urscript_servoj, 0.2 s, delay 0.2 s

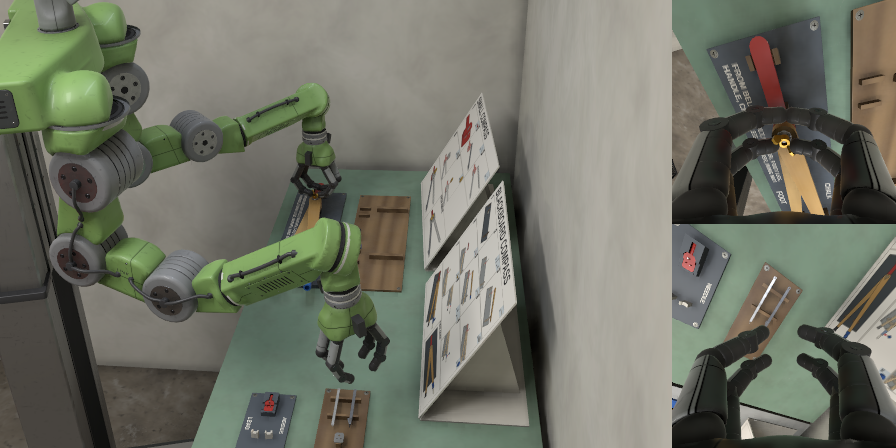R joints 28 -17 78 59 121 156 71, 466 -365 123, 12 7 -99, 94 31 14, 29, tips 18 -23 147, 18 22 147, -18 22 147, -18 -23 147. L joints 25 -4 83 18 42 -120 165, 506 393 46, 0 -1 -100, 85 -52 0, 0, tips 18 8 131, 18 -4 130, -18 -12 130, -18 14 130. Torso joints 682. Base. Camera 292 -1435 1035, 12 85 -51, 99 -16 -4
servoj([0.4827, -0.2901, 1.3692, 1.0230, 2.1106, 2.7170, 1.2330]) # right
rq_move(196) # right
set_thumb([0.018, -0.023, 0.147]) # right
set_index([0.018, 0.022, 0.147]) # right
set_middle([-0.018, 0.022, 0.147]) # right
set_ring([-0.018, -0.023, 0.147]) # right
servoj([0.4362, -0.0708, 1.4547, 0.3161, 0.7245, -2.1011, 2.8751]) # left
rq_move(255) # left
set_thumb([0.018, 0.008, 0.131]) # left
set_index([0.018, -0.004, 0.130]) # left
set_middle([-0.018, -0.012, 0.130]) # left
set_ring([-0.018, 0.014, 0.130]) # left
set_torso([0.682])
set_base([0.000, 0.000, 0.0000])

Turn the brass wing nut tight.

servoj([0.4832, -0.2910, 1.3698, 1.0235, 2.1106, 2.7172, 1.2325]) # right
rq_move(197) # right
set_thumb([0.018, -0.022, 0.146]) # right
set_index([0.018, 0.023, 0.147]) # right
set_middle([-0.018, 0.023, 0.147]) # right
servoj([0.4034, -0.0552, 1.3686, 0.4286, 0.7604, -2.1630, 2.0723]) # left
set_thumb([0.018, 0.006, 0.129]) # left
set_index([0.018, -0.001, 0.128]) # left
set_middle([-0.018, -0.008, 0.129]) # left
set_ring([-0.018, 0.011, 0.129]) # left
set_base([0.000, 0.000, 0.0001])
